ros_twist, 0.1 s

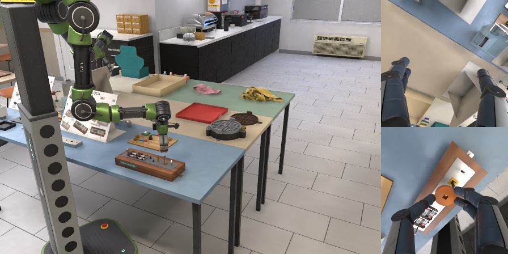R 377 -269 131, 0 1 -100, -43 -90 -1, 34, tips 0 -26 145, 12 26 146, -12 25 147. L 465 679 335, 0 0 -100, -74 67 0, 126, tips 0 75 145, 12 -74 147, -12 -74 147. Base. Camera -400 -1577 902, 54 74 -40, 80 -59 -2

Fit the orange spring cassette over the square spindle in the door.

right_twist: {linear: {x: -0.006, y: -0.023, z: -0.020}, angular: {x: 0.00, y: 0.00, z: 0.00}}
right_gripper: {position: 0.019}
right_thumb: {thumb_x: 0.000, thumb_y: 0.000, thumb_z: 0.000}
right_index: {index_x: 0.000, index_y: 0.000, index_z: 0.000}
right_middle: {middle_x: 0.000, middle_y: 0.000, middle_z: 0.000}
left_twist: {linear: {x: 0.000, y: 0.000, z: 0.000}, angular: {x: 0.00, y: 0.00, z: 0.00}}
left_gripper: {position: 0.126}
left_thumb: {thumb_x: 0.000, thumb_y: 0.000, thumb_z: 0.000}
left_index: {index_x: 0.000, index_y: 0.000, index_z: 0.000}
left_middle: {middle_x: 0.000, middle_y: 0.000, middle_z: 0.000}
cmd_vel: {linear: {x: 0.000, y: 0.000}, angular: {z: 0.00}}
